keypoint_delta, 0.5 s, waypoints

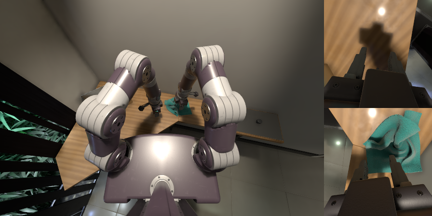R 125 759 407, 0 100 1, -30 -1 95, 48. L -44 749 352, 0 100 0, 30 0 -96, 48. Base. Head 0 63. Camera 1662, 0 89 45, 100 0 0

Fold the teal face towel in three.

R500500500499500500499500500 L499500500500500500502500500 B501471411
